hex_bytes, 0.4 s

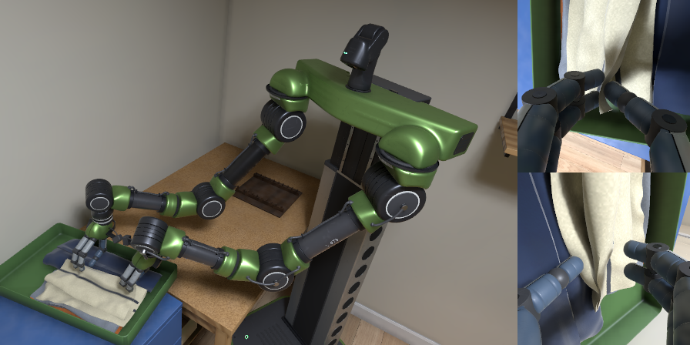R -428 866 758, -27 81 -52, -28 -58 -76, 37, tips 0 -28 145, 12 26 146, -12 26 146. L -264 835 674, -42 89 -14, 34 31 89, 0, tips 0 8 147, 12 -8 148, -12 -7 148. Base. Camera 939, 7 52 85, 99 -13 0

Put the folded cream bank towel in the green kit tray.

81687788C83E7ED7ECB56800800800800800800800800800800800800800800800FFF800800800800800800800800800800800800
